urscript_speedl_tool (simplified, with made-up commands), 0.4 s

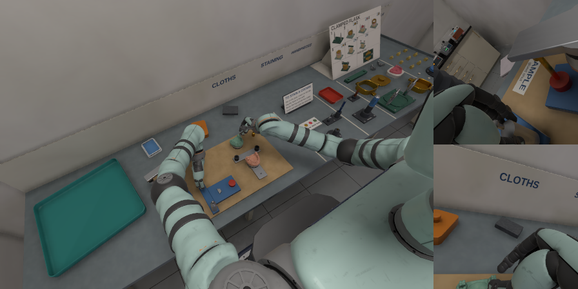R 55 722 597, -47 88 1, 1 0 100, 5, tips 13 27 104, 13 52 105, 6 37 62. L -126 754 368, 2 100 0, -18 1 98, 16, tips 13 -25 104, 20 -53 105, 5 -53 105. Base. Camera 827, -6 80 59, 100 8 0

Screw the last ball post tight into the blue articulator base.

right: speedl(in_tool([0.000, -0.001, -0.001, 0.00, 0.00, 0.00]), a=5)
right: rq_move(240)
right: set_thumb([0.000, 0.000, 0.000])
right: set_index([0.000, 0.000, 0.000])
right: set_middle([0.000, 0.000, 0.000])
left: speedl(in_tool([-0.001, 0.000, 0.001, -0.01, -0.01, 0.35]), a=5)
left: rq_move(189)
left: set_thumb([0.000, 0.020, 0.004])
left: set_index([0.001, -0.011, 0.001])
left: set_middle([0.000, -0.011, 0.000])
set_base([0.000, 0.000, 0.000])
